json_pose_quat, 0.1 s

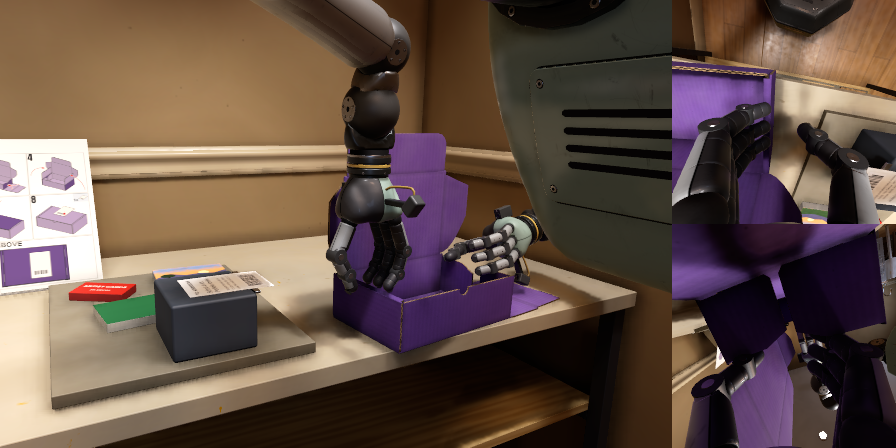R 604 -235 85, -14 97 -19, -97 -9 23, 50, tips 0 -33 144, 23 36 147, 0 35 147, -23 35 146. L 517 7 97, 0 0 -100, -19 98 0, 31, tips 0 25 145, 23 -23 147, 0 -24 147, -23 -23 147. Base. Camera -108 340 321, 89 -41 -20, -41 -91 2
{"right": {"position": [0.604, -0.235, 0.085], "rotation": [0.357, -0.521, 0.570, 0.526], "gripper": 0.050, "thumb": [0.000, -0.033, 0.144], "index": [0.023, 0.036, 0.147], "middle": [0.000, 0.035, 0.147], "ring": [-0.023, 0.035, 0.146]}, "left": {"position": [0.517, 0.007, 0.097], "rotation": [0.001, 0.095, -0.995, 0.001], "gripper": 0.031, "thumb": [0.000, 0.025, 0.145], "index": [0.023, -0.023, 0.147], "middle": [0.000, -0.024, 0.147], "ring": [-0.023, -0.023, 0.147]}, "base": [0.000, 0.000, 0.000]}

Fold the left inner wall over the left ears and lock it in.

{"right": {"position": [0.602, -0.235, 0.077], "rotation": [0.350, -0.514, 0.576, 0.530], "gripper": 0.054, "thumb": [0.000, -0.037, 0.145], "index": [0.023, 0.035, 0.147], "ring": [-0.023, 0.036, 0.147]}, "left": {"position": [0.518, 0.007, 0.090], "rotation": [0.002, 0.096, -0.995, 0.000], "gripper": 0.030, "index": [0.023, -0.024, 0.146]}}
